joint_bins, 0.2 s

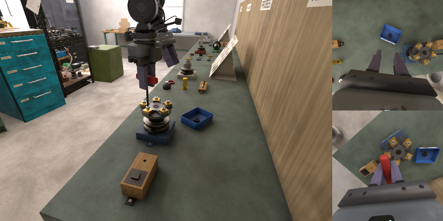R joints 88 -7 -122 97 -58 -6 -145, 326 57 225, 0 0 -100, 37 93 0, 21. L joints 68 79 -119 130 -12 -38 -92, 350 295 237, 48 -15 -87, -31 -95 0, 36. Torso joints 649. Base. Camera 526 -423 424, -24 84 -50, 96 28 1

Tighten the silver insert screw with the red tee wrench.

126 128 126 126 129 127 127 1 128 128 128 128 128 128 128 97 128 128 128 128
